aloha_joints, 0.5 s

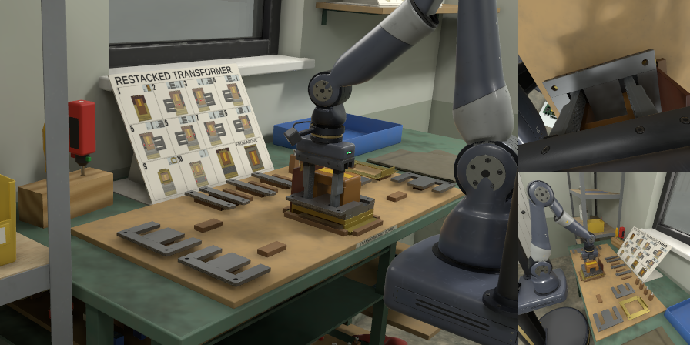R joints -12 20 114 0 47 101, 369 66 947, -1 0 -100, 100 0 -1, 54. Torso joints 517. Base. Camera -356 1169 1375, 60 -75 -28, -77 -64 6
[-0.207, 0.348, 1.987, 0.004, 0.816, 1.770, 0.49, 0.517, 0.000, 0.000, 0.000]

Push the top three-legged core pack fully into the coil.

[-0.244, 0.313, 1.960, 0.006, 0.878, 1.806, 0.49, 0.517, 0.000, 0.000, 0.000]
